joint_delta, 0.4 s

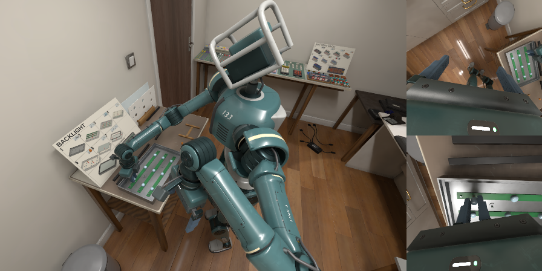R joints 57 0 -65 50 50 -85 59, 541 -15 39, 0 0 -100, -26 -97 0, 16. L joints 110 84 -75 136 -76 109 -104, 303 330 385, 22 9 -97, 38 -92 0, 110. Torso joints 489. Base. Camera 297 562 884, -13 -71 -69, -99 13 5

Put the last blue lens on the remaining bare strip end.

R490486497462492529485497 L500500500501500500500500 B500500500
